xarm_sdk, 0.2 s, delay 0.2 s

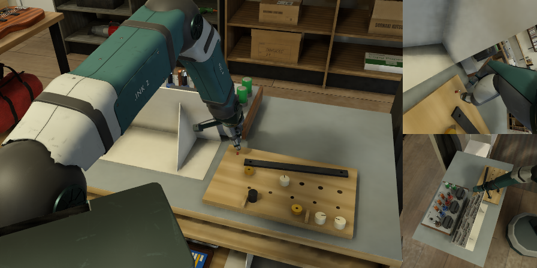R 531 -487 63, -11 -22 -97, 88 -47 1, 7, tips 15 31 124, 15 62 125, 6 44 74. Base. Camera -297 -67 767, 76 -28 -59, -37 -93 -3
arm.set_servo_cartesian([530.5, -487.2, 63.2, 179.5, 14.3, 61.8])
arm.set_gripper_position(61)
arm.move_thumb(15.0, 31.1, 124.3)
arm.move_index(15.3, 62.2, 125.3)
arm.move_middle(6.1, 43.7, 74.1)
base.move(0.0, 0.0, 0.0)

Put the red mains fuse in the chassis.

arm.set_servo_cartesian([530.6, -487.0, 38.3, 179.3, 14.3, 61.8])
arm.move_thumb(15.4, 31.5, 124.5)
arm.move_index(15.0, 62.3, 125.3)
arm.move_middle(6.0, 43.7, 74.2)
base.move(-0.1, 0.0, 0.0)
